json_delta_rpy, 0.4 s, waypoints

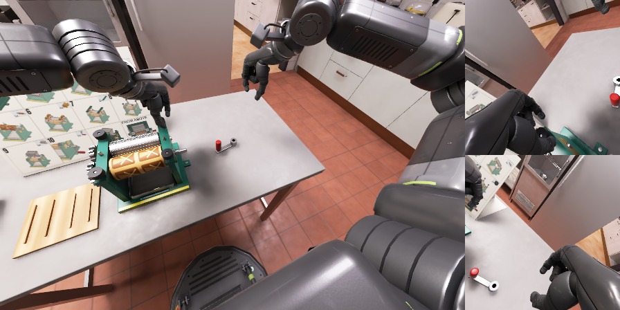R 503 -278 1010, -1 0 -100, 99 16 0, 21, tips 15 22 124, 15 72 125, 6 44 74, -10 40 66, -21 39 59. L 537 -17 957, -1 0 -100, -90 44 1, 20, tips 17 -22 125, 15 -71 125, 6 -43 74, -10 -40 66, -21 -39 59. Base. Camera 141 -37 1265, 53 -28 -80, -40 -91 6

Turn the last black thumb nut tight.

{"right": {"position": {"x": 1.1, "y": 3.1, "z": 0.6}, "rotation": {"roll": -0.2, "pitch": 0.1, "yaw": 0.0}, "thumb": {"thumb_x": -0.1, "thumb_y": -0.5, "thumb_z": 0.5}, "index": {"index_x": -0.1, "index_y": -0.3, "index_z": 0.0}, "middle": {"middle_x": -0.1, "middle_y": 0.1, "middle_z": 0.2}, "ring": {"ring_x": -0.1, "ring_y": 0.2, "ring_z": 0.1}, "little": {"little_x": 0.4, "little_y": -0.1, "little_z": -0.1}}, "left": {"position": {"x": -17.1, "y": 25.4, "z": 0.3}, "rotation": {"roll": -0.2, "pitch": -0.2, "yaw": 0.1}, "grip": 0.19, "thumb": {"thumb_x": -3.3, "thumb_y": -2.5, "thumb_z": -0.7}, "index": {"index_x": 0.1, "index_y": 1.0, "index_z": 0.3}, "middle": {"middle_x": -0.1, "middle_y": -0.2, "middle_z": 0.3}, "ring": {"ring_x": 0.0, "ring_y": 0.1, "ring_z": 0.0}, "little": {"little_x": 0.2, "little_y": -0.1, "little_z": 0.0}}, "base": {"forward": 0.0, "left": 0.1, "turn_left": 0.0}}
